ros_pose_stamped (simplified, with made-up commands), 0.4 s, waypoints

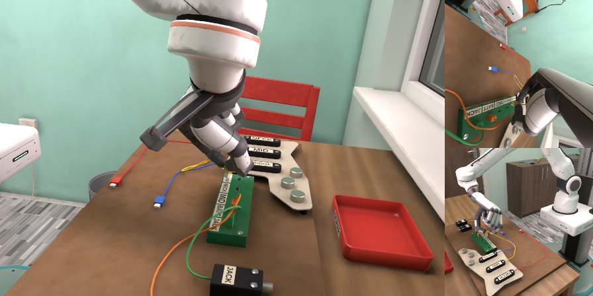R 638 20 842, 43 35 -83, -69 72 -5, 0, tips 23 50 154, 26 80 158, 9 64 89, -14 61 79, -31 60 72. Base. Camera 691 -515 1106, -12 91 -40, 99 15 6
pose: {position: {x: 0.6379, y: 0.0197, z: 0.8419}, orientation: {x: -0.364, y: 0.885, z: 0.085, w: 0.278}}
gripper: {position: 0.0002}
thumb: {thumb_x: 0.0232, thumb_y: 0.0505, thumb_z: 0.1541}
index: {index_x: 0.0257, index_y: 0.0796, index_z: 0.1576}
middle: {middle_x: 0.0091, middle_y: 0.0644, middle_z: 0.0891}
ring: {ring_x: -0.0141, ring_y: 0.0609, ring_z: 0.0792}
little: {little_x: -0.0312, little_y: 0.0595, little_z: 0.0722}
base: {forward: 0.0000, left: 0.0000, turn_left: 0.000}

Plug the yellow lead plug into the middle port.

pose: {position: {x: 0.6389, y: 0.0229, z: 0.8391}, orientation: {x: -0.469, y: 0.862, z: 0.061, w: 0.182}}
gripper: {position: 0.0000}
thumb: {thumb_x: 0.0258, thumb_y: 0.0608, thumb_z: 0.1499}
index: {index_x: 0.0278, index_y: 0.0688, index_z: 0.1516}
middle: {middle_x: 0.0091, middle_y: 0.0639, middle_z: 0.0894}
ring: {ring_x: -0.0145, ring_y: 0.0606, ring_z: 0.0791}
little: {little_x: -0.0303, little_y: 0.0586, little_z: 0.0727}
base: {forward: 0.0002, left: 0.0000, turn_left: 0.000}
